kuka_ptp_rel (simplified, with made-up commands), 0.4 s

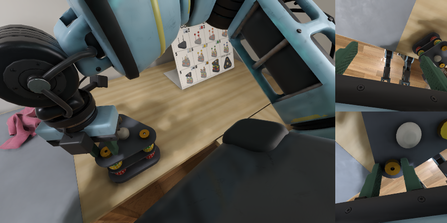R joints 151 16 -102 112 -66 77 122, 399 -14 150, -1 0 -100, -53 -85 0, 34. L joints 161 28 -91 73 -61 115 -129, 516 185 387, 0 0 -100, 0 -100 0, 110. Torso joints 313. Base. Head -38 48. Camera 206 -49 431, 53 -41 -75, -61 -79 0

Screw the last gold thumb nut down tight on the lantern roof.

R: PTP_REL {A1 -5.99, A2 0.68, A3 6.06, A4 -0.13, A5 -4.03, A6 5.92, A7 -47.51}
L: PTP_REL {A1 -0.06, A2 -0.07, A3 -0.03, A4 -0.10, A5 -0.04, A6 -0.02, A7 -0.06}
